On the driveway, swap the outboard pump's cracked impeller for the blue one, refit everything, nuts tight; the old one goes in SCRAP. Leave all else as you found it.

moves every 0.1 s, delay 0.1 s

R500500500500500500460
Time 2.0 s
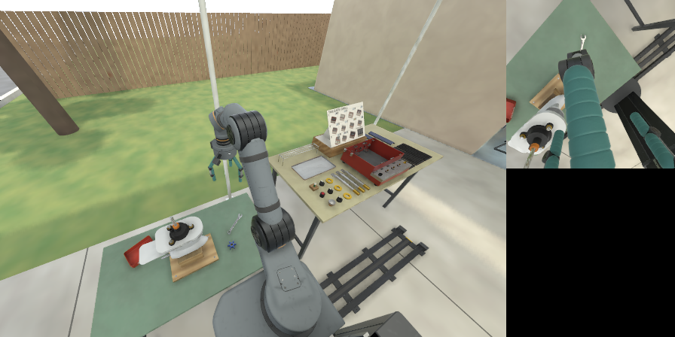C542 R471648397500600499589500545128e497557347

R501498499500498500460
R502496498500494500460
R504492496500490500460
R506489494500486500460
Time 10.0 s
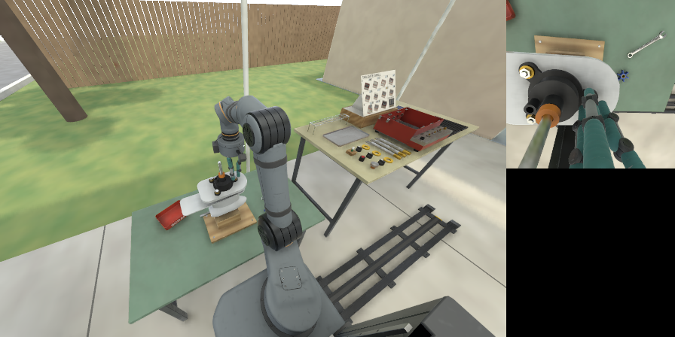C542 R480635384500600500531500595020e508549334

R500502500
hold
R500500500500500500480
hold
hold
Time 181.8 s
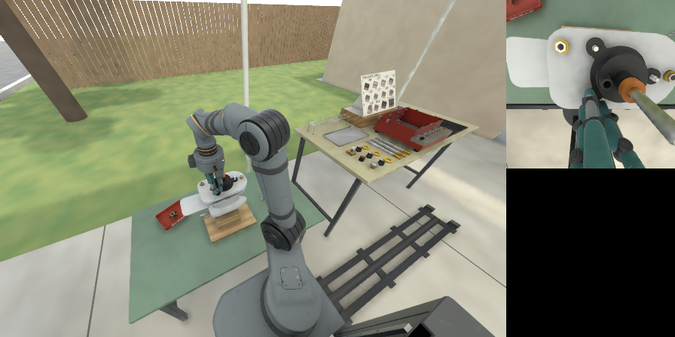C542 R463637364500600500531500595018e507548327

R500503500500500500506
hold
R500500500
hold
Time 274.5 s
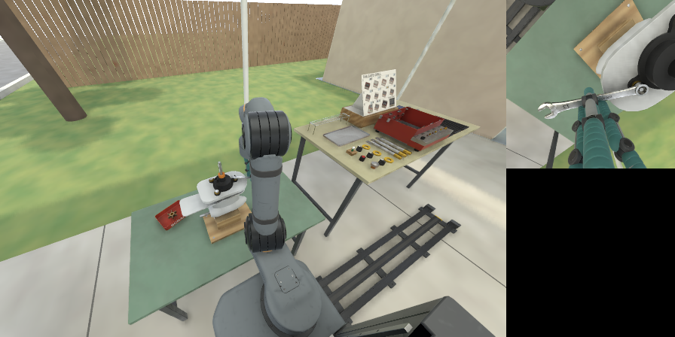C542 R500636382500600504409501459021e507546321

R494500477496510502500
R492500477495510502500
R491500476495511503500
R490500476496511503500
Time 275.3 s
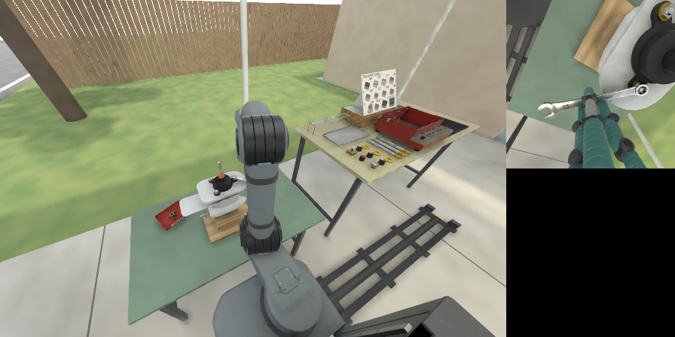C542 R498636376501600505401502487021e504545315

R484500477496509504500
R482500477496508504500
R481500477496508504500
R480500477496508504500
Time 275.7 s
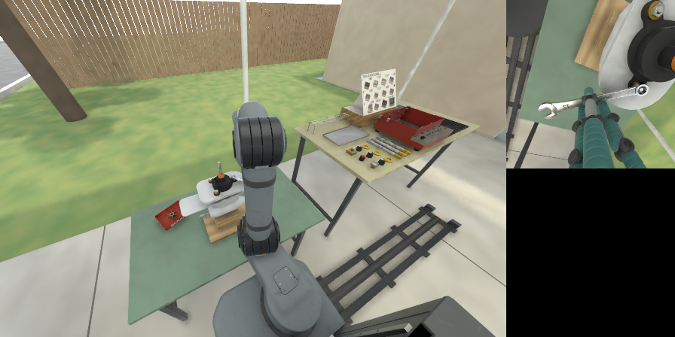C542 R497636374502600504400502498021e502545313

R479500478496507504500
R479500478496507505500
R478500478496507505500e491500492
R476500479497506505500e485500491
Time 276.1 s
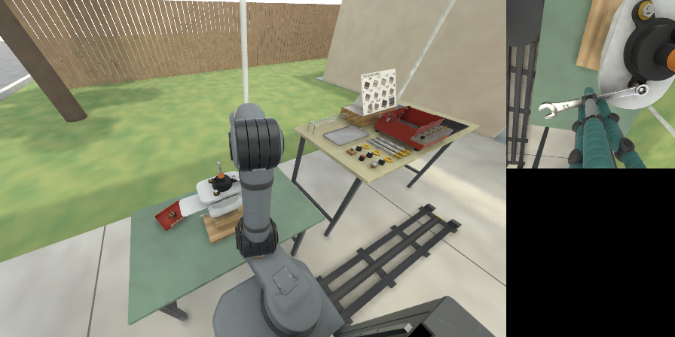C542 R496636372503600504401502510021e500545311

R476500479497506505500e482500491
R475500479497506505500e482501491
R474500479497505505500e483502491
R473499480497505505500e483503491
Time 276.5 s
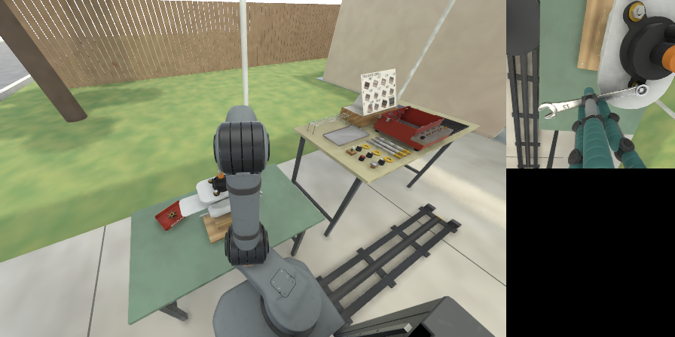C542 R494636370503600504402502521021e492546309

R473499480497505505500e484505491
R472499480497504505500e485507490
R471499480498504505500e486511489
R469498481498504506500e488517489
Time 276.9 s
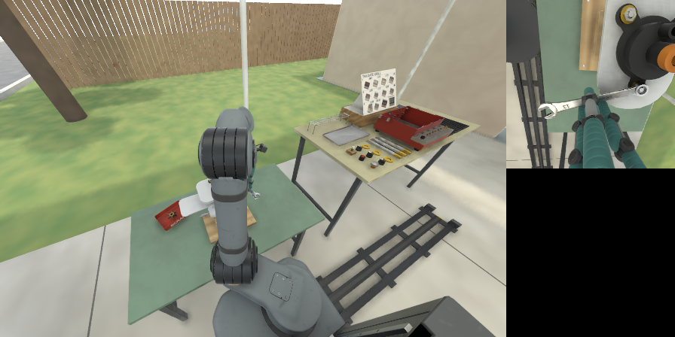C542 R492636369504600503405502531021e486549307

R470499481498503506500
R471498482498502506500
R470498482498503507500e507547490
R469499481498504507500e512564492
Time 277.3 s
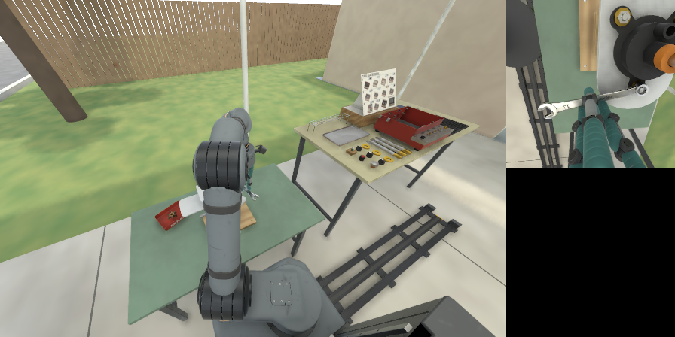C542 R491636368505600503407503536021e486557305

R469500480499505507500e513562496
R468501480499504507500e509548496
R470500481499502507500e504524496
R471500483498499507500
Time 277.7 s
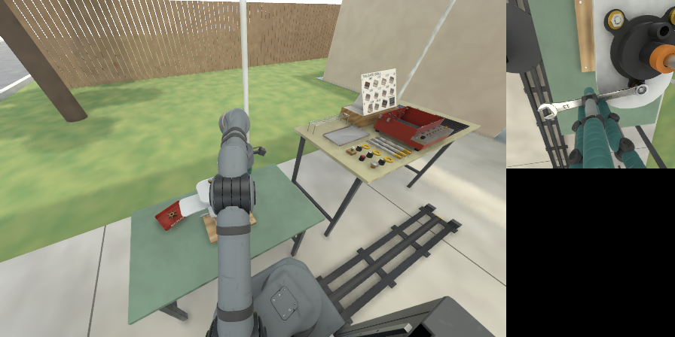C542 R490636367505600504410503544021e490576306

hold
hold
R475500485
R480500487497497507500
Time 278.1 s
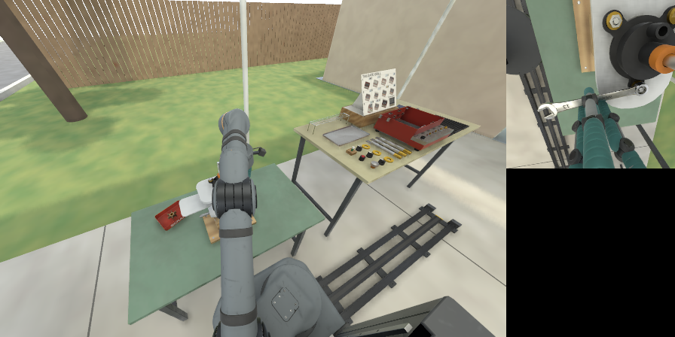C542 R491636367504600504410502544021e490576306

R489500492497496507500
R497500497497495506500
R501500499
R503499500499495502500
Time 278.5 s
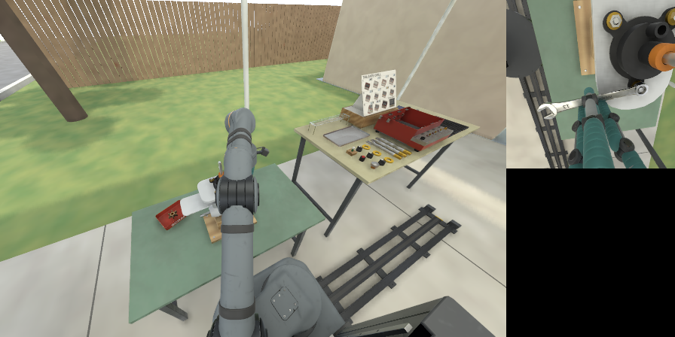C542 R493636369499600502409498541021e493576310

R503499500
R502499499500499500500
hold
hold
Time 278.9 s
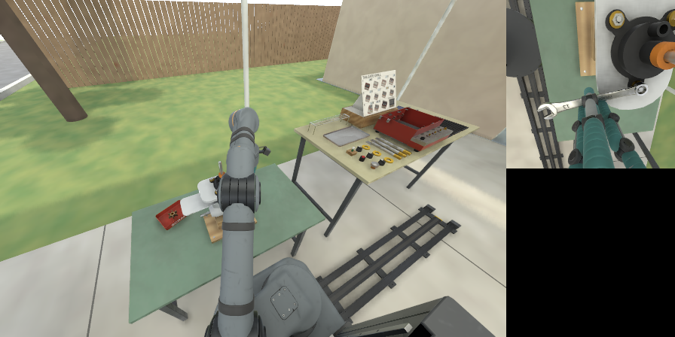C542 R493636369498600502408498539021e494576310

R501499500
R500499501
hold
R500500501500500500500
hold
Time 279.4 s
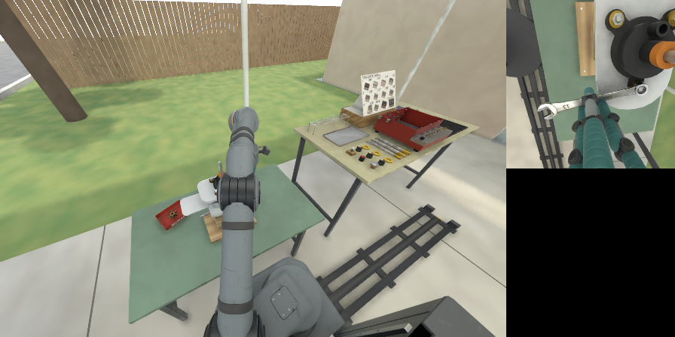C542 R493635369499600501408498539021e493576311

hold
R500495500
R500490500
R501488502500497500500
